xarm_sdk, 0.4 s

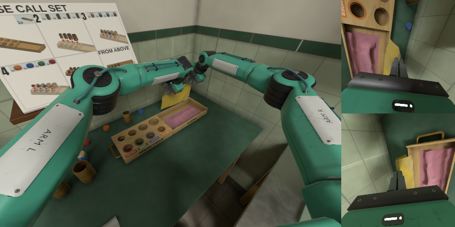R 886 -237 1025, 45 28 -85, -72 -44 -53, 2. L 788 -89 1023, 44 28 -85, 73 44 52, 2. Base. Head -8 40. Camera 142 -14 1415, 76 -11 -65, -14 -99 0
right.set_servo_cartesian([885.9, -236.8, 1024.5, -147.8, 0.1, -58.8])
right.set_gripper_position(13)
left.set_servo_cartesian([788.5, -88.5, 1022.7, 148.5, -0.3, 121.3])
left.set_gripper_position(16)
base.move(0.0, 0.0, 0.0)
head.move(-8.0, 40.0)

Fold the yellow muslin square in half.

right.set_servo_cartesian([890.3, -234.6, 1012.3, -147.7, 0.0, -58.9])
right.set_gripper_position(0)
left.set_servo_cartesian([792.9, -86.5, 1010.0, 148.4, -0.3, 121.3])
left.set_gripper_position(18)
